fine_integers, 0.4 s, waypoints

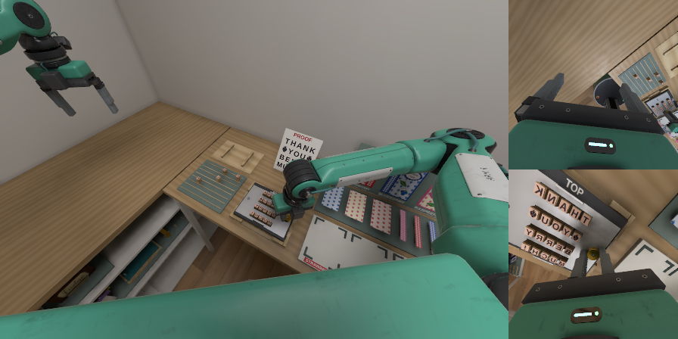R 364 -148 37, 1 0 -100, 9 -100 0, 24. L 644 412 298, 0 0 -100, 0 -100 0, 110. Camera 133 -9 564, 65 -8 -76, -12 -99 0
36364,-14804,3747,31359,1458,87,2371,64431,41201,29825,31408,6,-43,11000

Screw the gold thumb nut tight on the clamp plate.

36349,-14763,3735,31373,1411,78,3772,64391,41224,29846,31411,6,-23,11000
